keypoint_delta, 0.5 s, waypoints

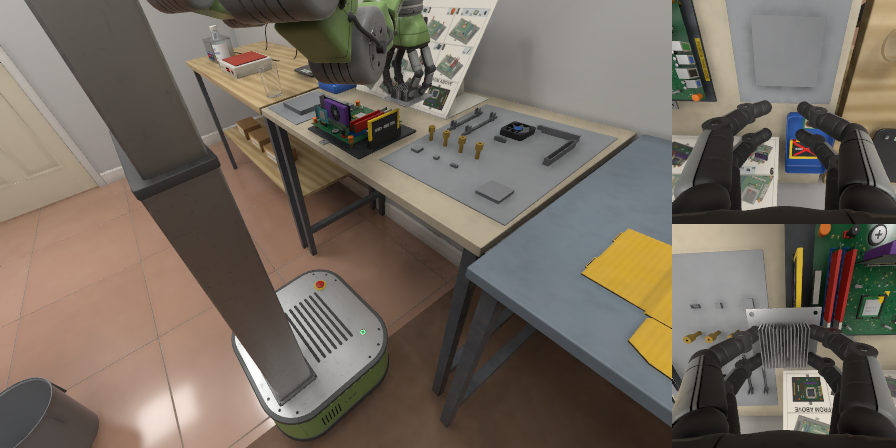R 136 263 756, 0 100 -1, -57 1 82, 48, tips 18 -31 146, 18 33 146, -18 32 146, -18 -31 146. L -90 241 1114, 0 100 0, -56 0 83, 28, tips 18 22 146, 18 -22 147, -18 -23 147, -18 22 146. Base. Camera 1193, -9 66 74, 99 13 0

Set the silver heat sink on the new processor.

R393508619490501514507500489t500520494i500471491m500471491r500528491 L500500500502501497497500504i500501500m500500500r500500500 B500500500
